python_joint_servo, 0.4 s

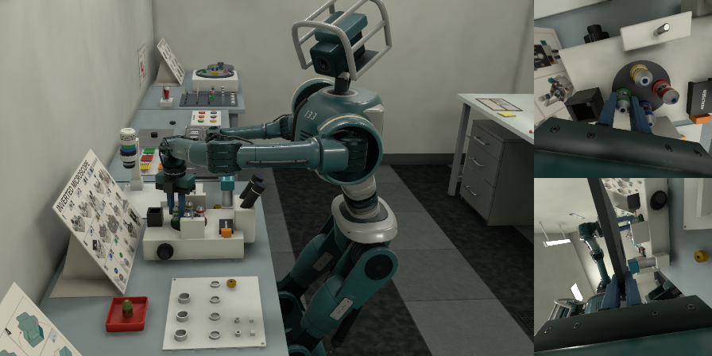R joints 10 58 -13 78 148 -92 -7, 400 -316 182, 2 100 -1, 1 -1 -100, 10. L joints 90 7 -104 72 95 -77 -51, 504 -7 116, -1 0 -100, -91 41 1, 23. Torso joints 378. Base. Camera 367 1456 847, -8 -92 -39, -100 8 3
right.servo_j([0.181, 1.009, -0.226, 1.364, 2.586, -1.604, -0.125])
right.gripper.move(0.010)
left.servo_j([1.574, 0.125, -1.807, 1.253, 1.658, -1.350, -0.882])
left.gripper.move(0.023)
torso.move(0.378)
base.move(0.000, 0.000, 0.000)

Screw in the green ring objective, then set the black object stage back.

right.servo_j([0.183, 0.987, -0.227, 1.342, 2.593, -1.619, -0.151])
right.gripper.move(0.000)
left.servo_j([1.558, 0.134, -1.802, 1.249, 1.642, -1.343, -1.738])
left.gripper.move(0.014)
torso.move(0.384)
